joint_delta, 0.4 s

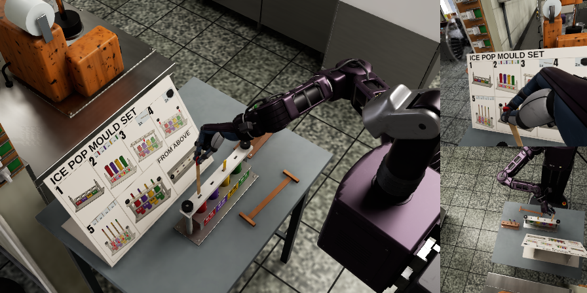R joints 68 39 -77 127 34 -55 113, 453 66 304, -2 77 -64, 100 1 -1, 0, tips 12 32 105, 14 44 106, 5 37 59, -8 34 53, -18 33 48. Torso joints 759. Base. Camera -35 510 1220, 41 -44 -80, -72 -69 1

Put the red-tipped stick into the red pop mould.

R481501498493488508503500t501506499i500499499m500500500r500500500l501500500 B500500500
